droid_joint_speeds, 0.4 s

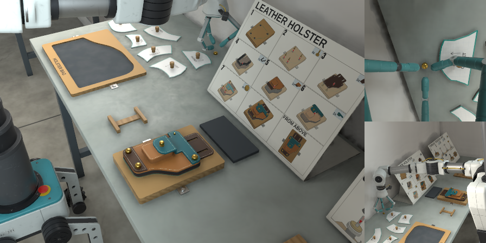R joints 88 10 -82 38 -103 83 68, 763 -45 12, 7 0 -100, -76 64 -5, 25, tips 0 -19 167, 16 9 167, -16 10 167. Torso joints 248. Base. Camera 92 -1044 704, 36 67 -64, 88 -47 0

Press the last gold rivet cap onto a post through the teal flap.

[-0.02, -0.03, 0.00, -0.04, -0.01, -0.03, -0.01, 0.86, 0.000, 0.000, 0.000, 0.000, 0.000, 0.000, 0.000, 0.000, 0.000, 0.000, 0.000, 0.000, 0.000]
